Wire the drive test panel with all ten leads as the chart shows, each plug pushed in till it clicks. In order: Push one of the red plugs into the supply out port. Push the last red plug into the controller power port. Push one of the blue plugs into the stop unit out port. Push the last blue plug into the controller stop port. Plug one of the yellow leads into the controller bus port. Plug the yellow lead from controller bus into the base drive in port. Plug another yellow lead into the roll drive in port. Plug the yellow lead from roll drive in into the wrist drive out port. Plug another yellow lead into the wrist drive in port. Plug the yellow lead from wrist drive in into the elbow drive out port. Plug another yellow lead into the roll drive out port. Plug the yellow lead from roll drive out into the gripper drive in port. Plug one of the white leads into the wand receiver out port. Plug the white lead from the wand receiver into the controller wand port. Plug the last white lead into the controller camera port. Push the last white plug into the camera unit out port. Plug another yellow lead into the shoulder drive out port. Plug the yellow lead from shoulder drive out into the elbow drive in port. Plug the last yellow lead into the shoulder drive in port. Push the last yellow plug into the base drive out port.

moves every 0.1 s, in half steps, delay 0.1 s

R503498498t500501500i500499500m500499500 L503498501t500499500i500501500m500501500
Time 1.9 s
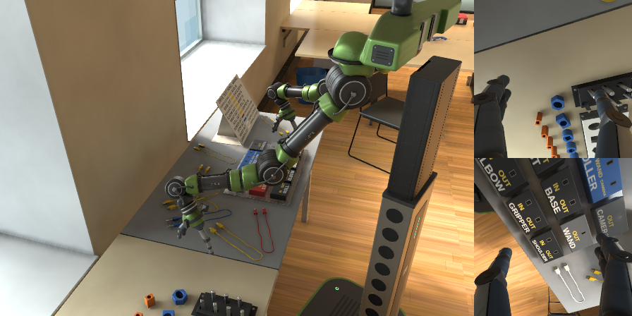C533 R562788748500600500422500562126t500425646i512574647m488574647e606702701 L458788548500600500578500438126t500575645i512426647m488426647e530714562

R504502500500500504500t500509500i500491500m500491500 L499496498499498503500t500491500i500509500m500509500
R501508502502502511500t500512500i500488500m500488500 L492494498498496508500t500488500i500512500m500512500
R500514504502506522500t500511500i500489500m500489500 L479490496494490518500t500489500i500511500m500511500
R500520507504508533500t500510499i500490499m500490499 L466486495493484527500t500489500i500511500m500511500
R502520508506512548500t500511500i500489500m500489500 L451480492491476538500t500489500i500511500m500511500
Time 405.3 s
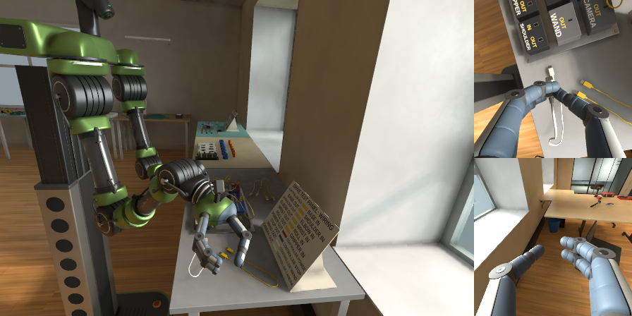C519 R499581339526535410405491469024t500479645i512520646m488520647e409613419 L479643477495595531596513475000t500508642i512501641m488484647e401610519

L558378478449500494500
L555376484455500493500m500529486
L553372488463500494500
L552370494471500495500
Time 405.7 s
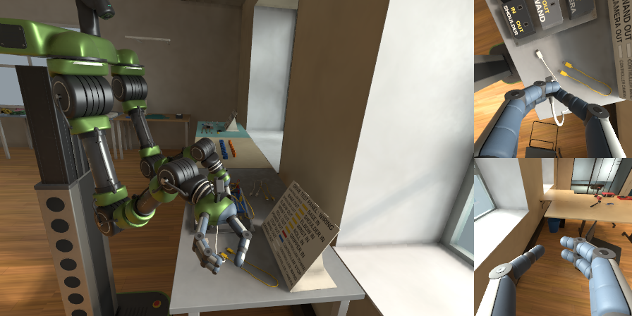C519 R499581339526535410405491469024t500479645i512520646m488520647e409613419 L488624472499600505596502473000t500508642i512501641m488484647e407608519

L552366498480500498500
L553362502484500498500
L551360503488500499500
L551358504490500499500
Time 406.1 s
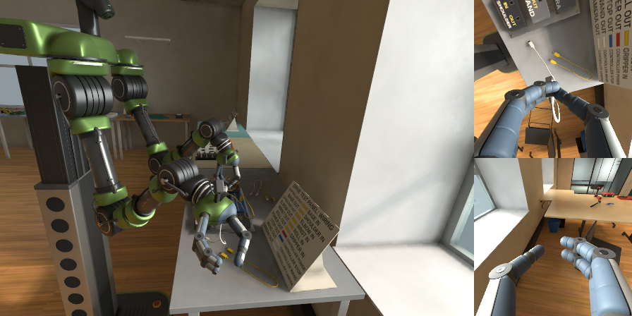C519 R499581339526535410405491469024t500479645i512520646m488520647e409613419 L497603471501600493596497473000t500508642i512501641m488484647e418602515

L549358505490500499500
L549358505490500497500t500483492m500529485
L549360505488500497500
L549360505488500497500
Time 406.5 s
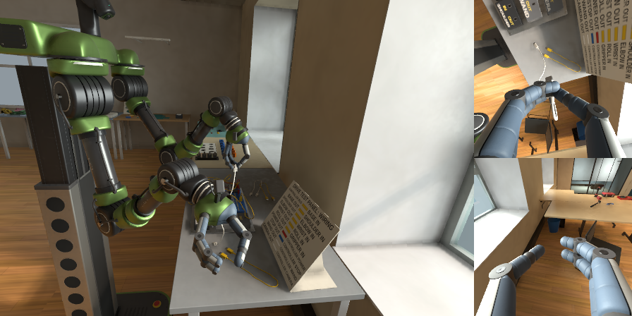C519 R499581339526535410405491469024t500479645i512520646m488520647e409613419 L505582471501599487596495473000t500508642i512501641m488484647e433591511

L549360505488500499500
L547364505490500499500
L543376505490500499500
L535396504492500497500
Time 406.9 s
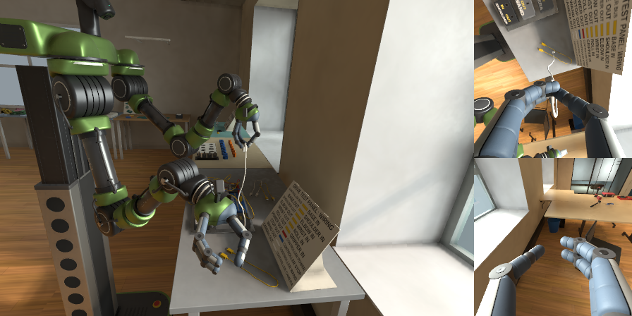C519 R499581339526535410405491469024t500479645i512520646m488520647e409613419 L513560471502598481596493474000t500508643i512501641m488484647e446577509

L525422505
L515448504496500498500i500506497m500530484
L506472503
hold
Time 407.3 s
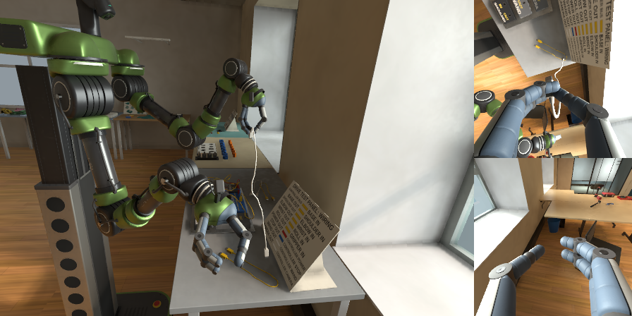C519 R499581339526535410405491469024t500479645i512520646m488520647e409613419 L518548472503598478596492474000t500508643i512501641m488484647e453567508

hold
hold
hold
hold
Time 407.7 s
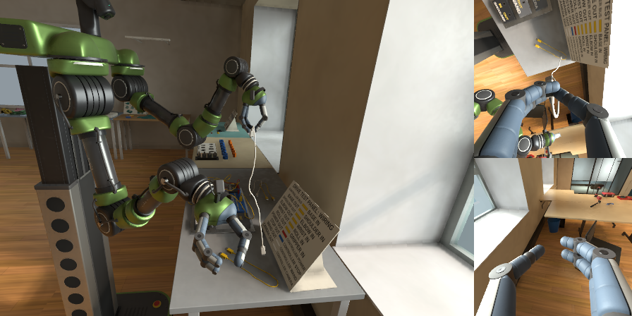C519 R499581339526535410405491469024t500479645i512520646m488520647e409613419 L518548472503597478596491474000t500508643i512501641m488484647e454565508

hold
hold
hold
hold
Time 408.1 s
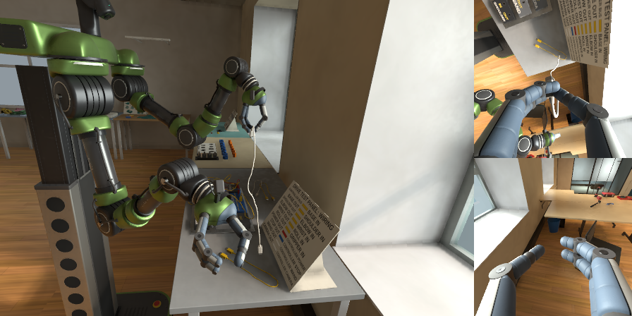C519 R499581339526535410405491469024t500479645i512520646m488520647e409613419 L518548472503597478596491474000t500508643i512501641m488484647e454565508

hold
hold
hold
hold
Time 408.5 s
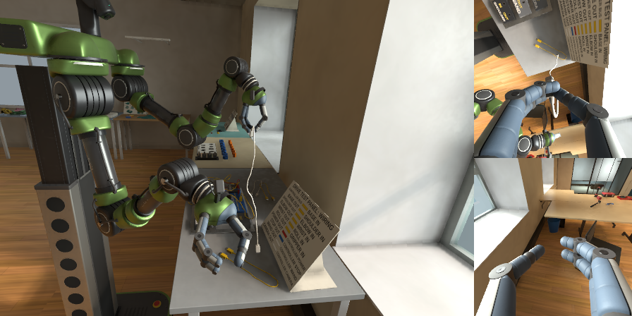C519 R499581339526535410405491469024t500479645i512520646m488520647e409613419 L518548472503597478596491474000t500508643i512501641m488484647e454565508

Lt500484492m500531483
hold
hold
hold
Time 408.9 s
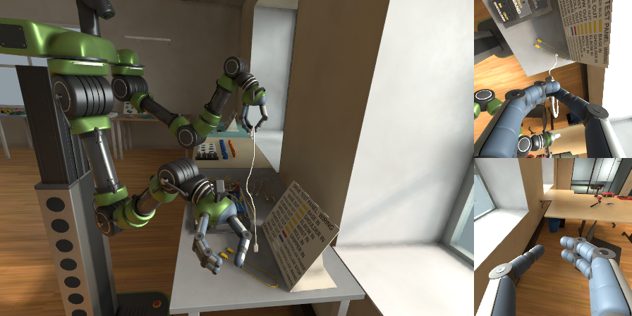C519 R499581339526535410405491469024t500479645i512520646m488520647e409613419 L518548472503597478596491474000t500508643i512501641m488485647e454565508

hold
hold
hold
hold
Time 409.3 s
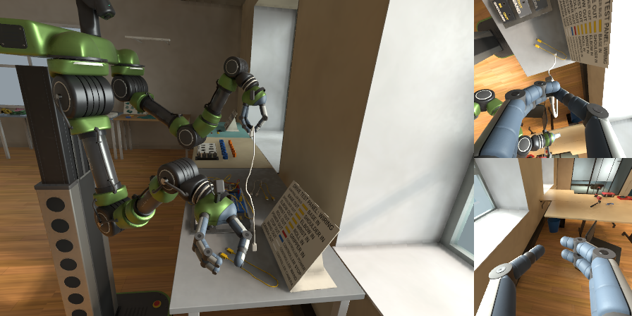C519 R499581339526535410405491469024t500479645i512520646m488520647e409613419 L518548472503597478596491474000t500508643i512501641m488485647e454565508

hold
hold
hold
hold
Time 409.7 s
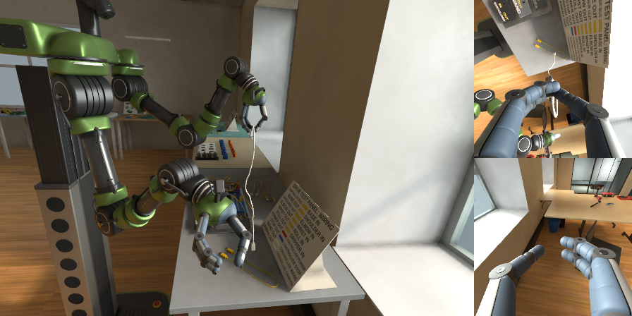C519 R499581339526535410405491469024t500479645i512520646m488520647e409613419 L518548472503597478596491474000t500508643i512501641m488485647e454565508

hold
hold
Lt500484493m500531482
hold
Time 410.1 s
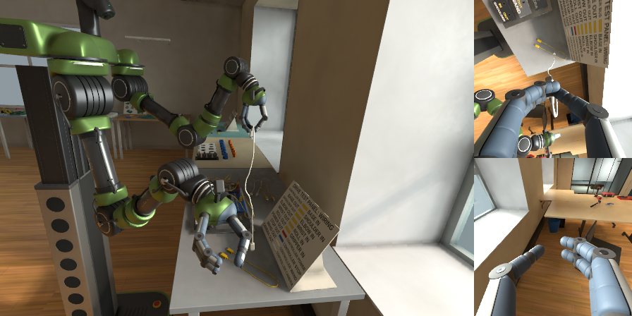C519 R499581339526535410405491469024t500479645i512520646m488520647e409613419 L518548472503597478596491474000t500508643i512501641m488485647e454565508

hold
hold
hold
hold
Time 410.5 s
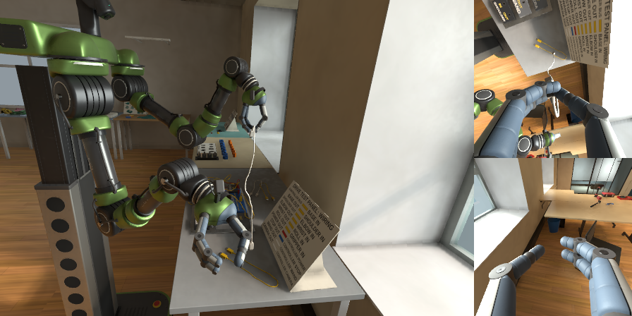C519 R499581339526535410405491469024t500479645i512520646m488520647e409613419 L518548472503597478596491474000t500510644i512502640m488486646e454565508

hold
hold
hold
hold
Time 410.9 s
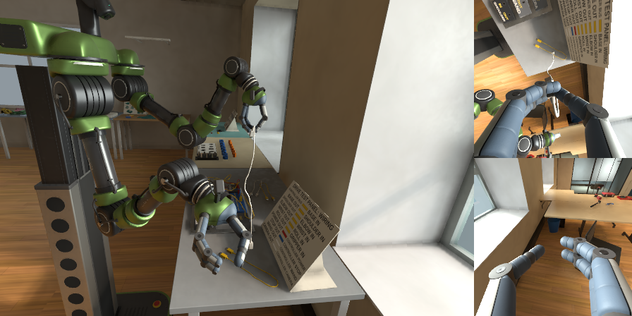C519 R499581339526535410405491469024t500479645i512520646m488520647e409613419 L518548472503597478596491474000t500510644i512502640m488486646e454565508

hold
B500501499
B501506496
B503515491
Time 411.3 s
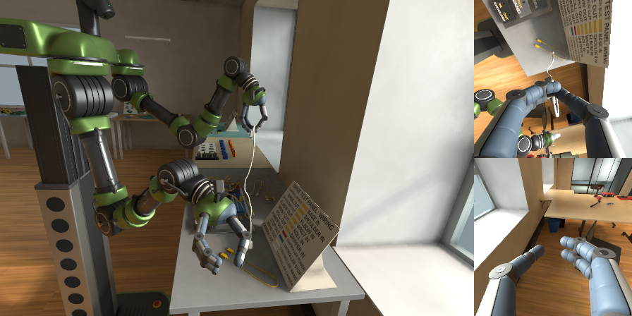C519 R499581339526535410405491469024t500479645i512520646m488520647e409613419 L518548472503597478596491474000t500510644i512502640m488486646e454565508

B504524485
B506533479
R497494510 B507541474
B509549470
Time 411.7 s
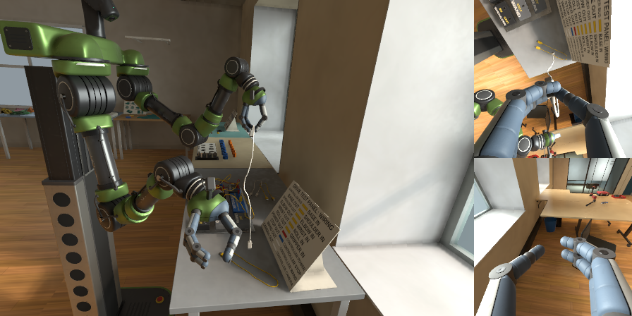C519 R493581344522535409404491474024t500479645i512520646m488520647e407613427 L518548475502598478595491469000t500510644i512502640m488486646e455566514

B510555466
B512561462
B513565459
B514568457
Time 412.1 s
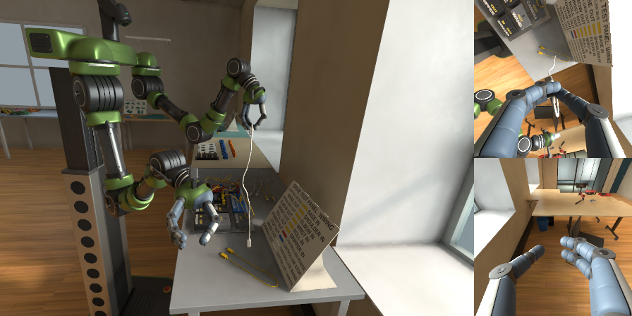C519 R480581355512535407402491484024t500479645i512520646m488520647e403613445 L518548483499597478591491460000t500510644i512502640m488486646e460565527

B515571456
B515572455
B515572455
B514571456
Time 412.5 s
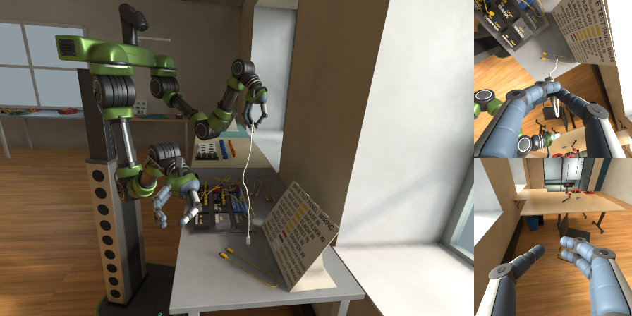C519 R466581371500534406400491496024t500479645i512520646m488520647e401613470 L521548494496597478585491448000t500510644i512502640m488486646e468565544

B514569457
B513564459
B512559462
B510554466
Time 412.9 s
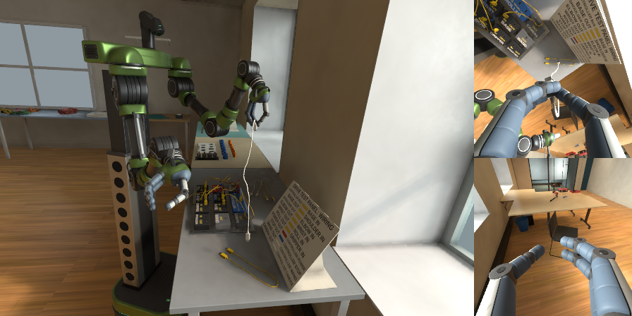C519 R455581388489534407401491509024t500479645i512520646m488520647e402613494 L524547503494597478578491438000t500510644i512502640m488486646e478565559

B509548470
B507541475
B506532480
B504524485
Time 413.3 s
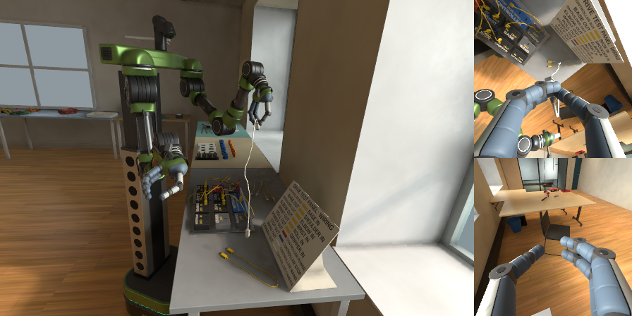C519 R448581400481534408402491517024t500479645i512520646m488520647e405613511 L527548509492597479573491432000t500510644i512502640m488486646e486565569

B503515491
hold
hold
hold
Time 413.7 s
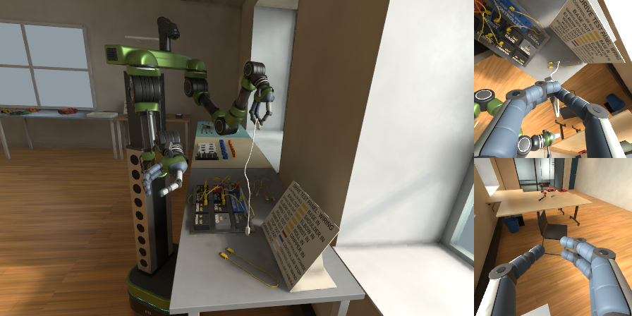C519 R447581404479534408402491519024t500479645i512520646m488520647e406613517 L528548511491597479571491431000t500510644i512502640m488486646e489565573

hold
hold
hold
hold
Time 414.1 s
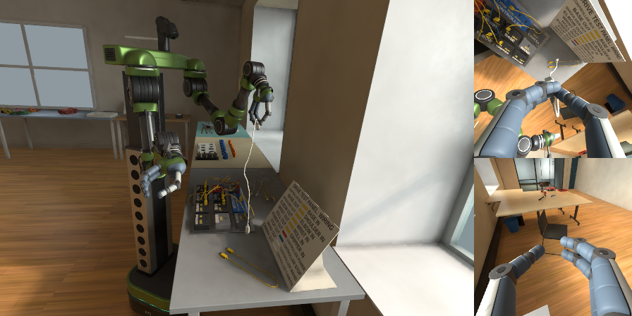C519 R447581403479535409402491519024t500479645i512520646m488520647e406613517 L527548510492597479571491430000t500510644i512502640m488486646e489565573

hold
hold
hold
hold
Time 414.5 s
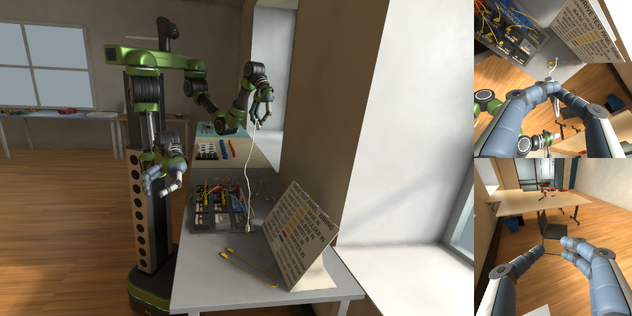C519 R447581403479535409402491519024t500479645i512520646m488520647e406613517 L527548510492597479571491431000t500510644i512502640m488486646e489565573

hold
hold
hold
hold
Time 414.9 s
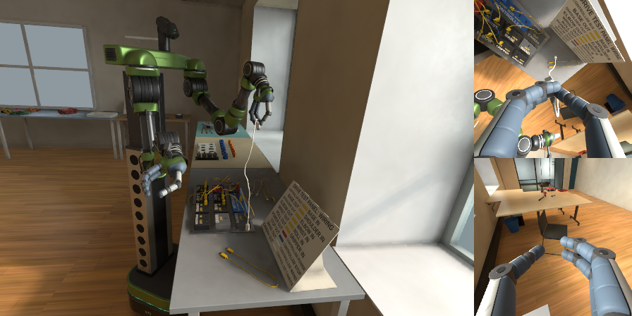C519 R447581403479535409402491519024t500479645i512520646m488520647e406613517 L527548510492597479571491431000t500510644i512502640m488486646e489565573

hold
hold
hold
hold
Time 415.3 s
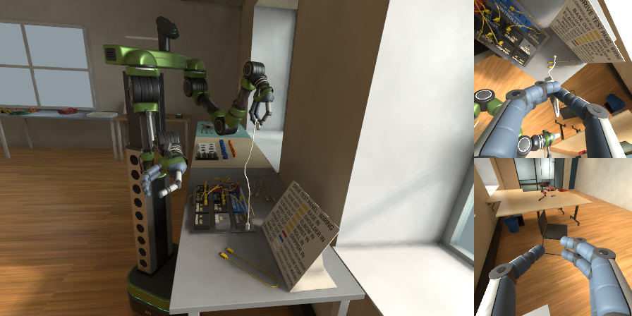C519 R447581403479535409402491519024t500479645i512520646m488520647e406613517 L527548510492597479571491431000t500510644i512502640m488486646e489565573

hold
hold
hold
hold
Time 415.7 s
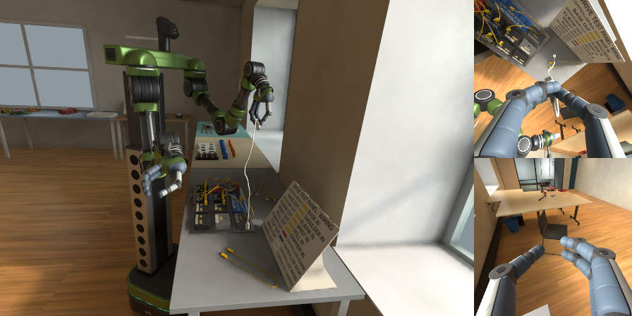C519 R447581403479535409402491519024t500479645i512520646m488520647e406613517 L527548510492597479571491431000t500510644i512502640m488486646e489565573

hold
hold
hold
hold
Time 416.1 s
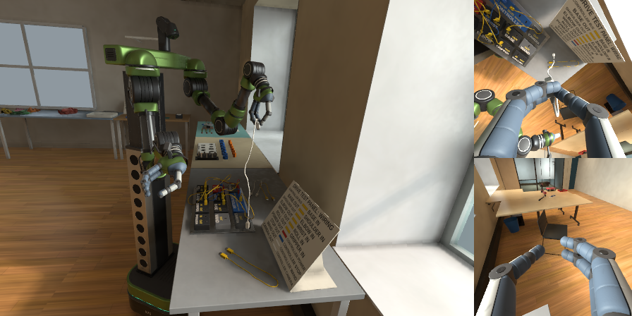C519 R447581403479535409402491519024t500479645i512520646m488520647e406613517 L527548510492597479571491431000t500510644i512502640m488486646e489565573

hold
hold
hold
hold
